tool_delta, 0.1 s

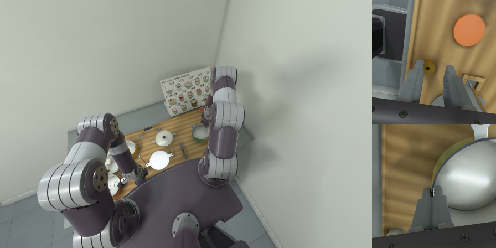R 146 796 483, 0 100 0, -67 0 -74, 4. L -255 828 132, 0 100 1, -45 -1 89, 32. Base. Camera 884, 0 85 53, 100 0 0

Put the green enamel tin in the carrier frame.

R482526449500500485496 L534537482500500487520 B500500500
